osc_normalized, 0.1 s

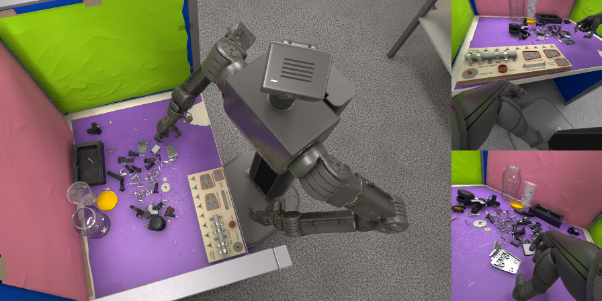R 251 -302 40, 12 37 -92, 95 -30 0, 31, tips 13 10 91, 13 70 92, 5 36 62, -8 34 55, -18 33 50. L 119 127 41, -48 -49 -73, -88 30 38, 81, tips 13 10 103, 18 -89 104, 3 -90 105, -11 -90 102, -24 -88 86. Base. Camera 457 249 1385, -25 -26 -93, -79 61 4

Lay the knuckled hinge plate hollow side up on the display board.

[0.020, 0.046, -0.031, 0.000, 0.000, 0.000, 0.23, 0.000, 0.000, 0.000, 0.000, 0.000, 0.000, 0.000, 0.000, 0.000, 0.000, 0.000, 0.000, 0.000, 0.000, 0.000, 0.000, 0.000, 0.000, 0.000, 0.000, 0.000, -1.00, 0.000, 0.000, 0.000, 0.000, 0.000, 0.000, 0.000, 0.000, 0.000, 0.000, 0.000, 0.000, 0.000, 0.000, 0.000, 0.000, 0.000, 0.000]
